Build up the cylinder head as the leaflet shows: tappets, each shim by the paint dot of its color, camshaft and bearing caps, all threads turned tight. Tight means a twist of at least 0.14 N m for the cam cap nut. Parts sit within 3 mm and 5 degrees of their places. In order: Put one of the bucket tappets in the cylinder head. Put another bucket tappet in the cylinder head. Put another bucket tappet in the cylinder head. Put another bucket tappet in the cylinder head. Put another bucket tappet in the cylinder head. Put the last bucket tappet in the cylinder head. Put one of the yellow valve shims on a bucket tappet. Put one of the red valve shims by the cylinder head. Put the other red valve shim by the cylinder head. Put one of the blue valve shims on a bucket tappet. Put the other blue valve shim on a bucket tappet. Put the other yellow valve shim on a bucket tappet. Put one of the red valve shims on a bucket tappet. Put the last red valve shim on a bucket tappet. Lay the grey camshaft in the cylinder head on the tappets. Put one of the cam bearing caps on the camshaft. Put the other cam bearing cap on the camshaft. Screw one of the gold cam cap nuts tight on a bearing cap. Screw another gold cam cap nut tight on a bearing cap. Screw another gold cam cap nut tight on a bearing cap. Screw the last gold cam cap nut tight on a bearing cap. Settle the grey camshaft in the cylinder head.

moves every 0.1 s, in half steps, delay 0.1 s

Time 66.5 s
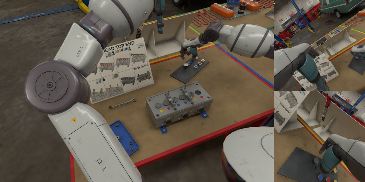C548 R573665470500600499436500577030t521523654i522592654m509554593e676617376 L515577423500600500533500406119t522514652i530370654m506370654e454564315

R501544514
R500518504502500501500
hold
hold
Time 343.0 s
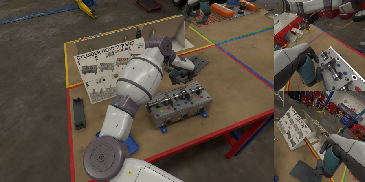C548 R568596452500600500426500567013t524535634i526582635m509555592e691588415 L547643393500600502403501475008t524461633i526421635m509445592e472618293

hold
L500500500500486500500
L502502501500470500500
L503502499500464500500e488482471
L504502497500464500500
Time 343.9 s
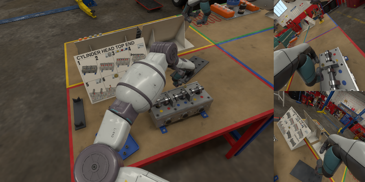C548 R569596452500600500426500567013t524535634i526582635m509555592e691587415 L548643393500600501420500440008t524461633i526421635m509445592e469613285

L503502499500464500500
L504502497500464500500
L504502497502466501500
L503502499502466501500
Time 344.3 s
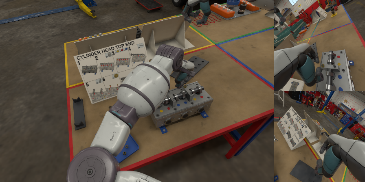C548 R569596452500600500426500567013t524535634i526582635m509555592e691587415 L549644392500600500442500419008t524461633i526421635m509445592e468606280

L503502499501466498500e500472487
L503502499500464500500
L503502499500464500500
L505502498500466500500
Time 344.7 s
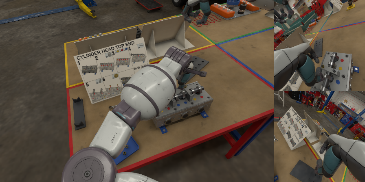C548 R568596452500600500426500567013t524535634i526582635m509555592e691587415 L549644392500600500462500407008t524461633i526421635m509445592e468602278

L503502499500466500500
L503502499500464500500
L503504499499464502500e510472510
L503502499501468503500
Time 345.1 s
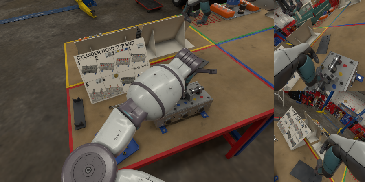C548 R568596452500600500426500567013t524535634i526582635m509555592e691587415 L550645392501600500492500400008t524461633i526421635m509445592e470596280

L503500499501480503500
hold
L500508500500500500500
L500514500
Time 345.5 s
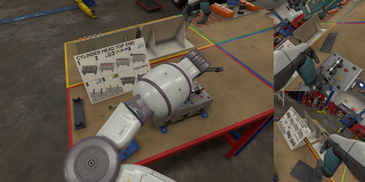C548 R569596452500600500426500567013t524535634i526582635m509555592e691588415 L550645392500600500504500400008t524461633i526421635m509445592e471594281

L500516500
L500512500
L500508500
L500506500
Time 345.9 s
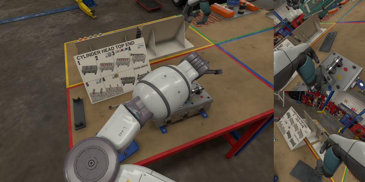C548 R568596452500600500426500567013t524535634i526582635m509555592e691588415 L550648392500600500504500400008t524461633i526421635m509445592e471596281

hold
L500502500
hold
hold
L503500499498502499500t500497500i500504500
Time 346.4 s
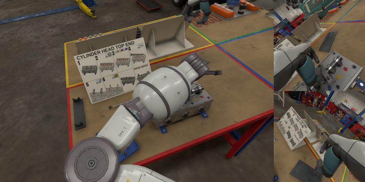C548 R568596452500600500426500567013t524535634i526582635m509555592e691588415 L550649392500600500504500400008t524461633i526421635m509445592e471597281

L505502498498504499500t501496500i501505500
L504502500500504500500i501505500
L502500501500504500500t500497501i501505500
L500500500500504500500t500498500i501505500
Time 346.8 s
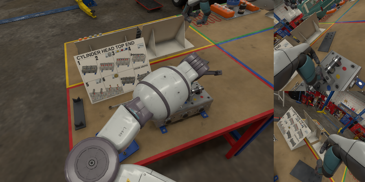C548 R568596452500600500426500567013t524535634i526582635m509555592e691588415 L551649392500600500502500400001t524458633i527427636m509445592e471597281

L500500500500504500500t500501500i501505500
L500500500500504500500i500501500
L500502500500504500500t501494497i501507496m500500499
L501502498500504500500t501486493i502513491m500501496
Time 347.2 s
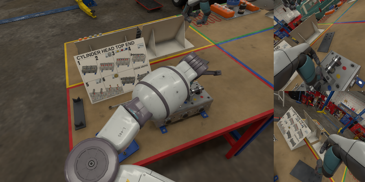C548 R568596452500600500426500567013t524535634i526582635m509555592e691588415 L551649392500600500498500400000t524458633i528430636m509445592e471597281

L501500498500504500500t502481490i503518488
L498500499500504500500m500500496
L500500500500504500500t503480490i504519488m500500496
L503500499500504500500m500500496
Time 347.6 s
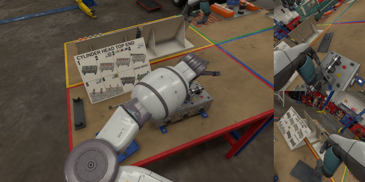C548 R568596452500600500426500567013t524535634i526582635m509555592e691588415 L551649392500600500495500400000t525457633i529429636m509446587e470598281

L503500499500504500500m500500496
L500500500500504500500t502481490m500500496
L500502500500504500500
L500502500500504500500i504520487m500500496
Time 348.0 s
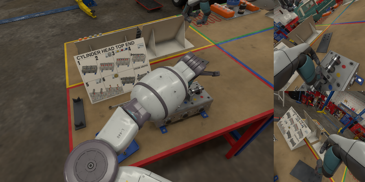C548 R569596452500600500426500567013t524535634i526582635m509555592e691588415 L551649392500600500492500400000t525457633i527429636m509446582e470599281

L500502500500504500500e499498497
L500502500500504500500e499498497
L500502500500506500500m500498499e499500497
hold
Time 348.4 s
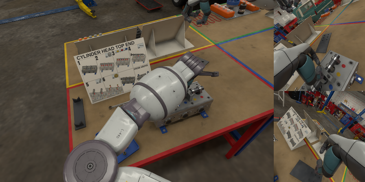C548 R568596452500600500426500567013t524535634i526582635m509555592e691587415 L551649392500600500489500401000t525457633i527429636m509446579e470598280

L500502500500504500500
L500502500500504500500
L500502500500504500500
L500502500500504500500
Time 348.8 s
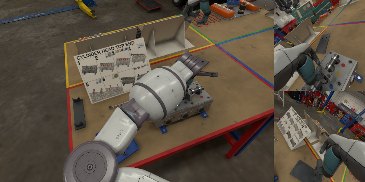C548 R568596452500600500426500567013t524535634i526582635m509555592e691588415 L551649392500600499486499401000t525457633i527429636m509444579e470599280

L500502500500506500500
hold
L500502500500504500500
L501502498502504501500
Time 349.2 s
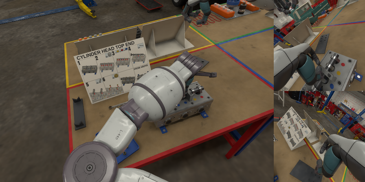C548 R568596452500600500426500567013t524535634i526582635m509555592e691588415 L551649392500600499483499401000t525457633i527429636m509444579e470599280

L501502498502504501500
L500502500500504500500
hold
L500502500500502500500
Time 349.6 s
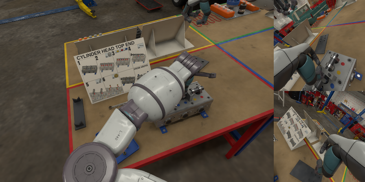C548 R569596452500600500426500567013t524535634i526582635m509555592e691588415 L551649392500600500480500402000t526456633i527429636m509444579e469600279

hold
L500502500500502500500
hold
L500502500500502500500
hold
L500502500500502500500
hold
L501502498500502500500
hold
L500502500500504500500
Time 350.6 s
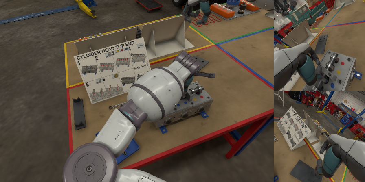C548 R568596452500600500426500567013t524535634i526582635m509555592e691588415 L551649392500600499478499402000t526456633i527429636m509444579e469600279

L500502500500506500500
hold
L501502498500504500500
hold
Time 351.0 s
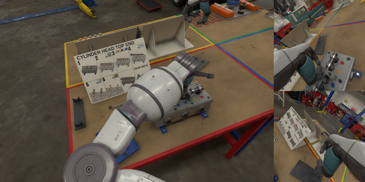C548 R568596452500600500426500567013t524535634i526582635m509555592e691588415 L551649392500600499476499403000t526456633i527429636m509444579e469601279

Lt499481490
hold
hold
L500502500500510500500
L500502500500520500500
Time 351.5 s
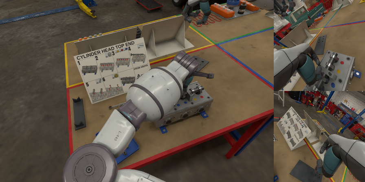C548 R568596452500600500426500567013t524535634i526582635m509555592e691588415 L551649392500600499474499403000t525456633i527429636m509444579e469601279

L500502500502524501500
L500502500501522498500e498510499
L500502500501522498500
L501502498500524500500
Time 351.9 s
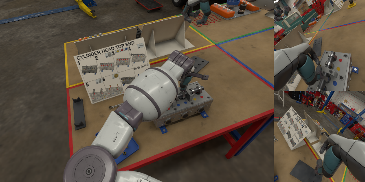C548 R569596452500600500426500567013t524535634i526582635m509555592e691588415 L551649392500600500457500410000t525456634i527429636m509444579e468604279

L500502500500524500500
L500500500500498500500
hold
hold
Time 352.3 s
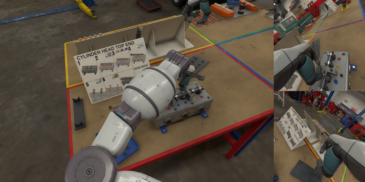C548 R568596452500600500426500567013t524535634i526582635m509555592e691588415 L551649392500600500454500411000t524456634i527429636m509444579e468605280

L500500500500502500500
hold
hold
hold
L500500500500508500500
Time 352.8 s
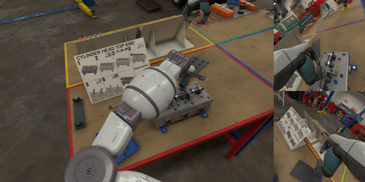C548 R568596452500600500426500567013t524535634i526582635m509555592e691588415 L551649392500600500454500411000t524456634i527429636m509444579e468605280

L500500500500516500500
L500500500500520500500
L500500500501520498500
L500500500501518498500
